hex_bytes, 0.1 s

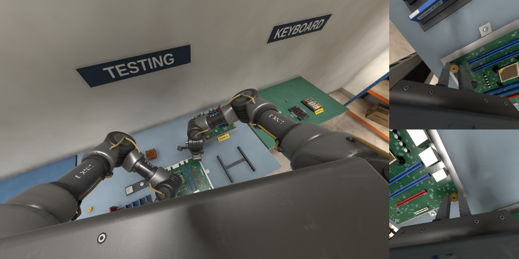R 5 771 292, 0 100 0, -19 0 98, 19. L -112 772 27, 0 100 0, 29 0 96, 19. Base. Camera 814, 0 84 55, 100 0 0

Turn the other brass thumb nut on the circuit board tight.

8068008018047FAA84FFF8008008007FF802A6DFF1800800800
